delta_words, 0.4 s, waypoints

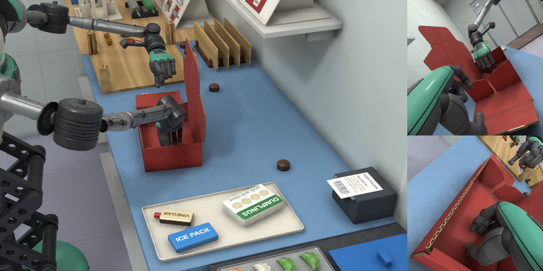R -114 958 1439, 7 100 2, -22 0 97, 22, tips 15 29 123, 21 64 124, 4 68 125, -13 69 122, -27 71 109. L -149 900 1720, 12 83 -55, -25 56 79, 29, tips 16 -18 109, 16 -79 110, 7 -44 74, -10 -40 66, -21 -39 60. Base. Camera 975, -1 53 85, 100 1 0

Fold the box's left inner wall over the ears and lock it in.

R down 20 near 4 tipnear 1 open 5t500497501i500503501m500500500r500500500l499501500 L left 4 down 25 away 29 tipaway 8 cw 5 open 6t499505501i500499501m500500500r500500500l500500500 B500500500
